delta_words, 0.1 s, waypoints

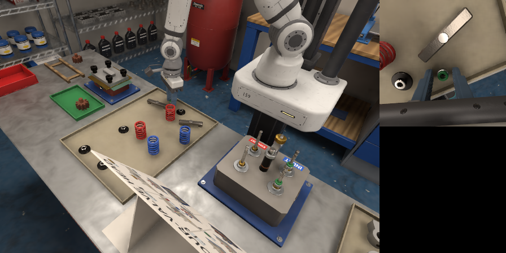R -42 552 744, 0 100 -1, -46 1 89, 32. Base. Camera 570, 4 68 73, 100 -6 0

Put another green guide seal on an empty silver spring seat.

R up 1 tipaway 0 close 32 B500500501
